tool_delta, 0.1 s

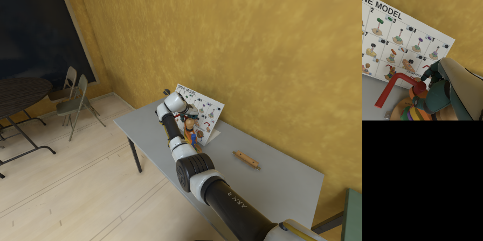R 36 498 639, -8 98 20, 81 -6 59, 24, tips 15 20 124, 15 74 125, 7 43 72, -10 41 62, -22 39 57. Base. Camera 721, 0 63 78, 100 0 0

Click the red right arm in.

R500500500500500500501t500499500i500500500m500500502r500500503l500500502 B500500500
